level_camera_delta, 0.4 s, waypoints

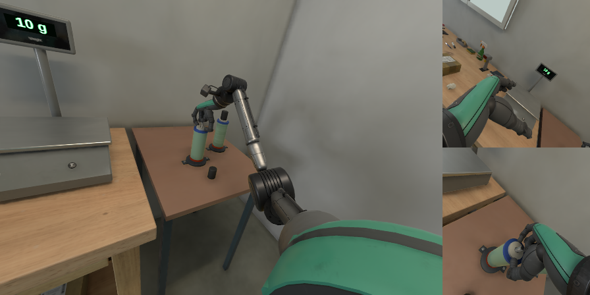R -30 248 618, 0 100 0, -71 0 71, 24, tips 16 20 107, 17 73 108, 6 45 62, -10 42 56, -22 42 51. L -327 27 87, 14 36 92, 99 5 -17, 96, tips 15 12 123, 21 -106 124, 4 -106 125, -13 -107 122, -28 -104 102. Head -48 17. Camera 400, 9 45 89, 98 -20 0

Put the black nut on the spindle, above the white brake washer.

R500481499500500500507t499495501i499505500m500499506r500499506l500498505 L500500500
